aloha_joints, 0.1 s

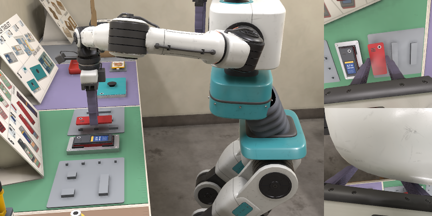R joints 127 32 -69 131 -39 96 -72, 185 -105 1059, 0 0 -100, 0 100 0, 128. L joints 106 35 -111 94 -78 78 71, 493 176 850, 1 0 -100, 28 -96 0, 49. Torso joints 276. Base. Camera 88 1206 1371, 16 -90 -41, -99 -17 -1
[1.853, 0.616, -1.937, 1.637, -1.354, 1.356, 1.243, 0.39, 2.220, 0.567, -1.210, 2.285, -0.687, 1.677, -1.265, 1.00, 0.276, 0.000, 0.000, 0.000]

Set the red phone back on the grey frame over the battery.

[1.876, 0.775, -1.951, 1.725, -1.377, 1.382, 1.164, 0.37, 2.221, 0.565, -1.211, 2.285, -0.687, 1.678, -1.265, 1.00, 0.276, 0.000, 0.000, 0.000]
